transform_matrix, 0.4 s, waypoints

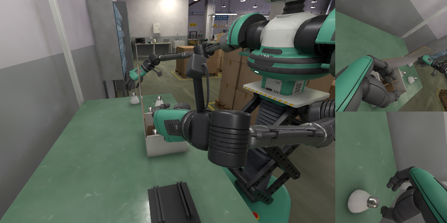R 599 -498 119, 24 -47 -85, 92 39 5, 42, tips 15 18 125, 24 75 126, 7 75 126, -10 40 66, -22 39 59. L 571 149 247, -51 -85 -16, -84 44 31, 22, tips 15 -28 125, 24 -65 125, 6 -65 125, -10 -41 66, -21 -39 60. Base. Camera 712 506 422, -29 -85 -44, -94 33 -2
right matrix: -0.312 0.918 0.244 0.599 0.792 0.394 -0.466 -0.498 -0.524 0.048 -0.850 0.119; gripper: 0.042; thumb: 0.015 0.018 0.125; index: 0.024 0.075 0.126; middle: 0.007 0.075 0.126; ring: -0.010 0.040 0.066; little: -0.022 0.039 0.059
left matrix: 0.189 -0.842 -0.505 0.571 -0.288 0.444 -0.848 0.149 0.939 0.306 -0.159 0.247; gripper: 0.022; thumb: 0.015 -0.028 0.125; index: 0.024 -0.065 0.125; middle: 0.006 -0.065 0.125; ring: -0.010 -0.041 0.066; little: -0.021 -0.039 0.060
base: 0.000 0.000 0.000

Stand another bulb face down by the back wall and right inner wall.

right matrix: -0.318 0.917 0.241 0.593 0.791 0.397 -0.466 -0.515 -0.523 0.043 -0.851 0.112; gripper: 0.043; index: 0.024 0.076 0.126; little: -0.021 0.039 0.060
left matrix: 0.181 -0.839 -0.513 0.572 -0.289 0.453 -0.843 0.149 0.940 0.300 -0.161 0.247; gripper: 0.023; thumb: 0.014 -0.028 0.124; index: 0.022 -0.065 0.125; ring: -0.010 -0.041 0.065; little: -0.021 -0.039 0.059
base: 0.000 0.001 -0.001
